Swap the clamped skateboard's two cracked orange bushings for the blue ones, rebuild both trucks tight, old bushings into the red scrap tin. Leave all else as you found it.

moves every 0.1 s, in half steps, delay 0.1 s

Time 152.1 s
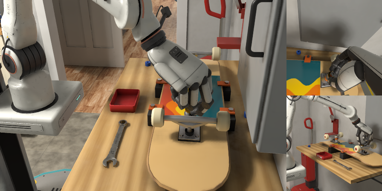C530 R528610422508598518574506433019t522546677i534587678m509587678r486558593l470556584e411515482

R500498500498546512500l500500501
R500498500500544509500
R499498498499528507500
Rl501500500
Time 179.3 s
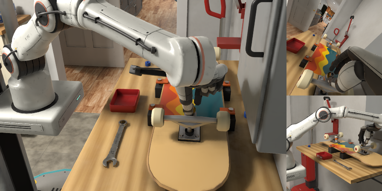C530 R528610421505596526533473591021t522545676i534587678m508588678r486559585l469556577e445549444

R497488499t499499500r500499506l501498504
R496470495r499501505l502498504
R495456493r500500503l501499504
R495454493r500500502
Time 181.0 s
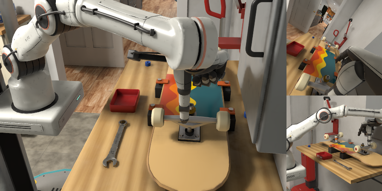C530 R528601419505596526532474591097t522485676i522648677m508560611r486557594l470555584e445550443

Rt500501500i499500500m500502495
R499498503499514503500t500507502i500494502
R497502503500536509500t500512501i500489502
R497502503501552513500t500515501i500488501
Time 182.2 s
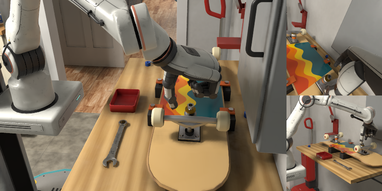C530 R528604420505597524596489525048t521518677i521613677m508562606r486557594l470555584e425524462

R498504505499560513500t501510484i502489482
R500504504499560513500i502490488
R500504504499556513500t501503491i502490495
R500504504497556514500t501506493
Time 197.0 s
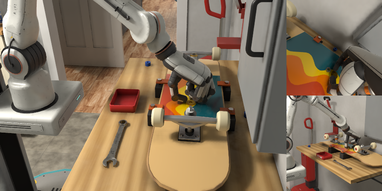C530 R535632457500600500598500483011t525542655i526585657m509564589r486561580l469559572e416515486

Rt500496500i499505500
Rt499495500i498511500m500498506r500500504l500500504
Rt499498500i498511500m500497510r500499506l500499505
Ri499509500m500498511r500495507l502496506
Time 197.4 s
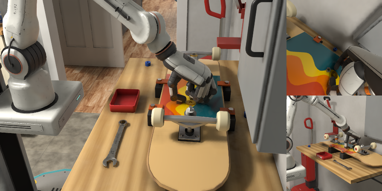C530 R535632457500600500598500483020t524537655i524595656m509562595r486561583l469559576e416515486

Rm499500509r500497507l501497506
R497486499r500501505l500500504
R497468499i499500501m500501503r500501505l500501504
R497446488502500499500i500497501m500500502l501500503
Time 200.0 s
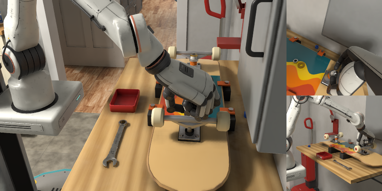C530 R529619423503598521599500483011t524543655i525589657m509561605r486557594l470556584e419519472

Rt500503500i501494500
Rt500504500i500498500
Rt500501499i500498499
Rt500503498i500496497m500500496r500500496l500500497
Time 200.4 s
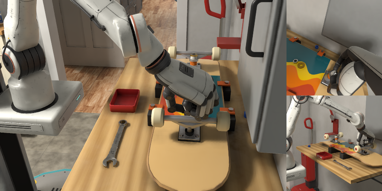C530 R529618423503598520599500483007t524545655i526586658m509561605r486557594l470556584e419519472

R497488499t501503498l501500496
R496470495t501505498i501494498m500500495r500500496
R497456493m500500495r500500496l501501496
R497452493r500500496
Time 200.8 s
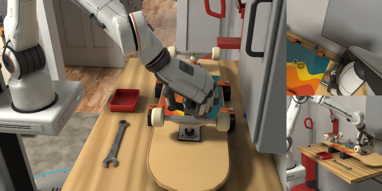C530 R528615422504598520598500483007t525545654i525585657m509562600r486557589l470556580e418518473

R498458505496500502500m500500496r500501496l500501497
R501460523492500501500m500500496r499501496l500501497
R507476551486500502500
R512498578480500504500m500500496r500501496l500501497
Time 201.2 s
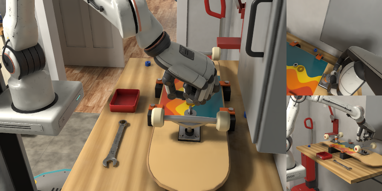C530 R529607423503598518598500483007t525545654i526584657m509562595r486558584l470557576e416517475

R512522588480500504500
R512538582482500503500m500501497r500502497l500501498
R510552568487500501500
R508564553492500501500m500502498r499502499l500501499
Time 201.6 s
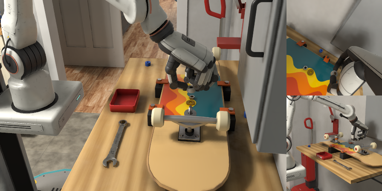C530 R532612441500600503598500482007t525545654i526584657m509562591r486559580l469559573e411514485

R504572535
R503578527
R500564520
R498540510499500498500
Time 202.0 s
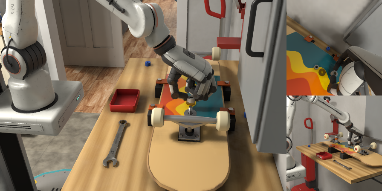C530 R533626448499600500598501482008t525545654i526584657m509564589r486560580l469560572e415515485

R498518501
R497504499
hold
hold
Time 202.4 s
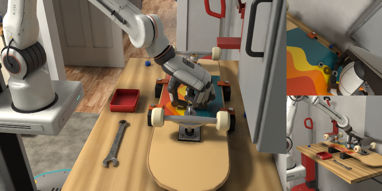C530 R533632449500600500598500482008t525545654i526584657m509564589r486560580l469560572e417516484

Rt500504499r500501499
Rt500502499i500498499
Rt500499500i500500501r500499500
Ri500501500r500499500
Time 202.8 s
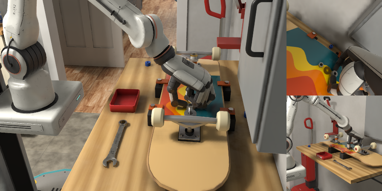C530 R533632449500600500598500482009t524544655i525584657m509564589r486561579l469560572e417516484

Rt500499500i500502500
Rt500498500i499503500
R500500500t500497500i499504500
Rt500496500i499508500m500498507r500500504l500499502
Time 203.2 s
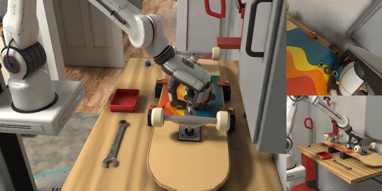C530 R533632449500600500598500482012t524541655i525587656m509564589r486560579l469560572e417516484

Rt500498500i499508500m500497510r500498505l501497507
Rt500501500i499507500m500498511r500498511l501498505
Rm500500508r500498508l501498507
R497486499t500501500m500501506r500499506l501499506
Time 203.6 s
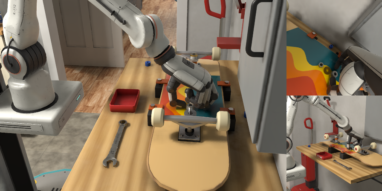C530 R533632449500600500598500482016t524541655i524595656m509561602r486557590l469557579e417516484

R498468501r500500503l501498504
R498442501i500498501r500500503l500500502
R498422501i500497500m500500501l500500501
R497420499l500500501
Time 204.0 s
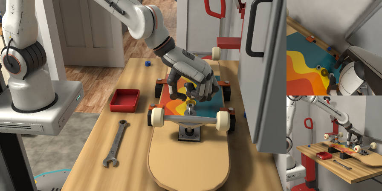C530 R533621449500600500598500482016t524540655i524594657m509562605r486557594l469556584e412514486

R497430499i500498500
R500452500
R500480500i500499500
hold
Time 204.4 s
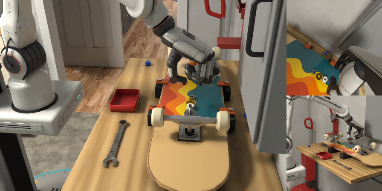C530 R533610449500600500598500482015t524541655i524593657m509562605r486557594l469555584e409514487

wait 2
Rt500499502i499502503
Rt500489513i497514515
Rt500471521i496535521
Rt498454517i496546513
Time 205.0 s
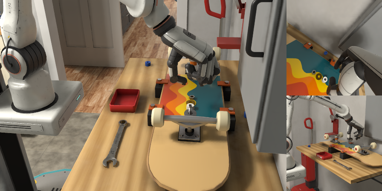C530 R533611449500600500598500482028t524533664i522604669m509562605r486557594l469555584e409514487

Rt500461507i501537502
Rt498476499i502518498
hold
Rt498495499
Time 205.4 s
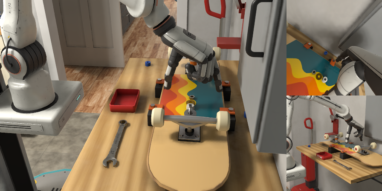C530 R533611449500600500598500482096t523488676i521649676m509562605r486557594l469555584e409514487

hold
hold
R498498501500498500500t500504501
R506498508492488497500t500510502i500494502
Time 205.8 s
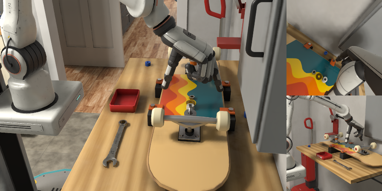C530 R533611449500600500598500482099t521485675i521648676m509562605r486557594l469555584e409514487

R517500514481474495500t500511501i500489502
R525504522472464495500t500512500i500489501
R531504526469456494500t500510500i500489500
R532504528468452492500t500511500i500490500
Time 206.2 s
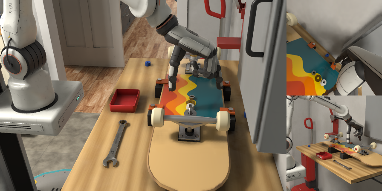C530 R538611452504599485600496504078t521499677i521636678m509562605r486557594l469555584e411514488

R533506527466450491500t500512500i500488500
R533508527466452491500t500511500i500489500
R537508525466452491500t500510500i500489500
R546508526467454490500t500509500i500489500
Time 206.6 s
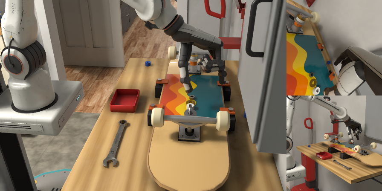C530 R545612456517592465593497536059t521512677i521623678m509562605r486557594l469555584e413514488

R559510525473458492500t500509500i500489500
R569510523481472495500t500509500i500488500
R573508518492486497500t500509500i500488500
R572506515498494496500t500509500i500487500
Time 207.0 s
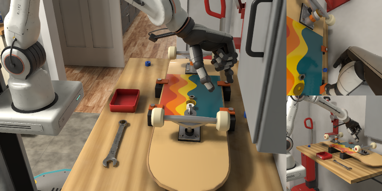C530 R561614461533582453578504562038t521525677i521606678m509562605r486557594l469555584e425518487

R573508512t500510500i500494500
R568512510t500510500i500494500
R562516508t500502499i500495499m500500499r500500499
R544526501t500501500i500497500m500500501r499500500
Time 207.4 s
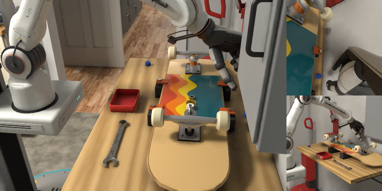C530 R576617464534582454577504563021t521537677i522596678m509562605r486557594l469555584e438525486

R525536493t500501500i500498500m500500501
R509540490t500506499i500495499m500500498r500500498l501500499
R501538487t500501500i499499500m500501500r501500500l501500500
R496538486t500501500i499501500
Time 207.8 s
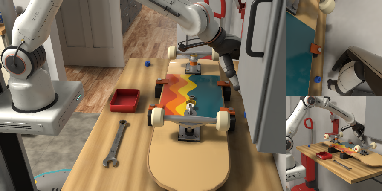C530 R581624463534582454577504563018t521538677i522593678m509561605r485557593l470555584e442528485

R495534489r500500501l500500501
R497522493m500500501
hold
hold
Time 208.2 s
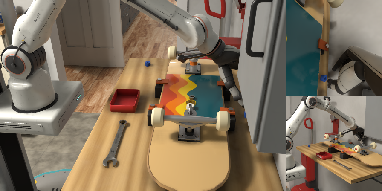C530 R581631460534582454577503563018t521539677i521594678m509562605r486557594l470555585e445529484

hold
hold
hold
R496510495
R495522489
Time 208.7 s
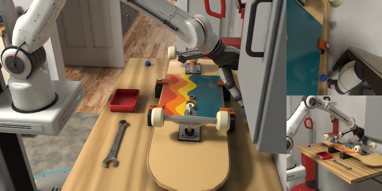C530 R581631460534582454577503563018t521539677i521594678m509562606r486557594l470555585e445529484

R495532485
R495532485
R495530489
R495520493
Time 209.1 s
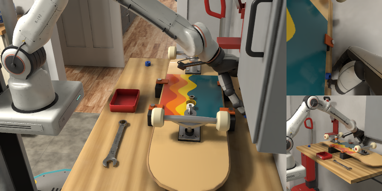C530 R580638457534582454577503563018t521539677i521594678m509562606r486557594l470555585e447532482

R497510497
hold
hold
R497500499t500503500i500497500
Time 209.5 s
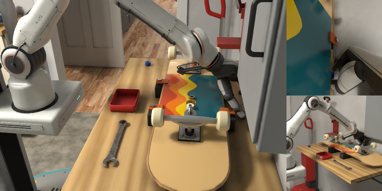C530 R580640457535582454577503564018t521539677i521594678m509562606r486557594l470555585e448532482

R497498499t500505500i501495500
hold
Rt500504500i501494500
Rt500504500i500495500
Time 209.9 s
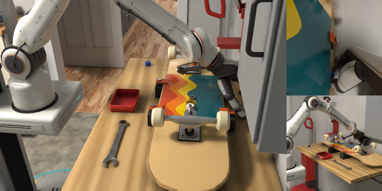C530 R580640457535582454577503563012t522543677i522591678m509562606r486557594l470555585e448532482

Rt500504500i500494500
Rt500500499i500497499
R498496501t500504499i501494498m500500498r500500499l500500499
R498478505t501508498i502491497m500499495r500500496l501500496
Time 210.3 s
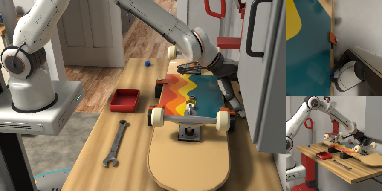C530 R580640457535582454577503563008t521544677i522587678m509562606r486557594l470555585e448532482

R500456511t501508498i501494498l501501496
R500442515t501506498i501496499m500500495r500500496l501501496
R501440517t501504499i500498500m500500495r500500496l501501496
R500434520i500497499r500500496l500501497
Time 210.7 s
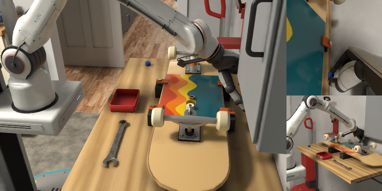C530 R581631460535582454577503564007t521545676i523586678m509562600r486557589l470556580e444529484

R493430525m500500496r500501497l500501498
R470438531l500501499
R443450535r499502498
R425470539
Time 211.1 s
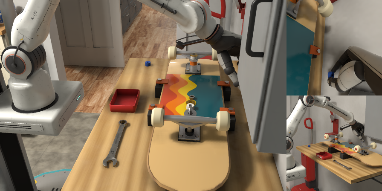C530 R577618466535582454577503563008t522545676i522586678m509562595r486558585l470558577e434523487

R413482542t501506499i501495499m500501499l500500499
R408492540t501507498m500501498r500501498l500500498
R405492537t501508498i501493498m500501497r500501497l500501497
R402492521t501508498i501492498m500501496r500501497
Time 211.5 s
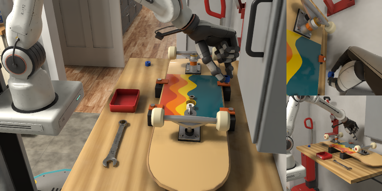C530 R559614475536581454577502564007t522546676i523586678m510563594r486559583l469558575e417515491

R397492499t501509498i501491498r500501497l500501498
R400496456m500500498r500502498
R408500418i501491497
R415504399l501500499
